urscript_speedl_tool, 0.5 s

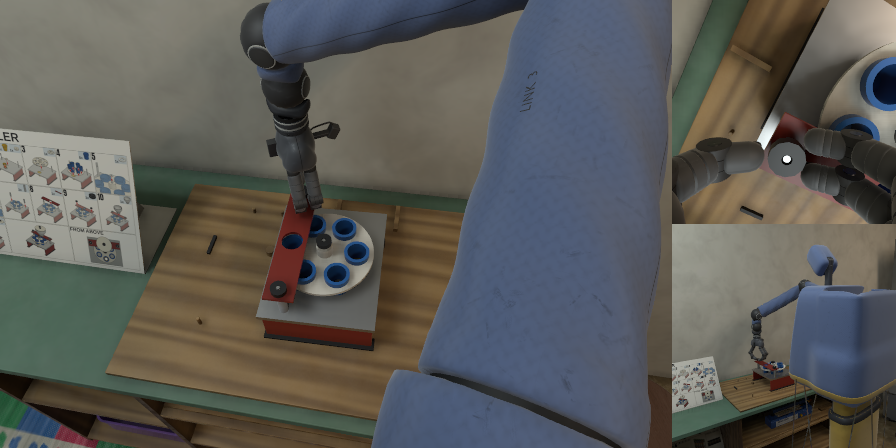R -98 733 645, 1 100 -1, 27 -1 -96, 29, tips 0 -27 159, 15 25 160, -15 25 160. Camera 907, -3 79 61, 100 4 0

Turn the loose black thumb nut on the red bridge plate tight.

speedl(in_tool([-0.004, 0.002, 0.001, 0.02, 0.01, -1.89]), a=5)
rq_move(207)
set_thumb([0.000, 0.000, 0.000])
set_index([0.000, 0.000, 0.000])
set_middle([0.000, 0.000, 0.000])
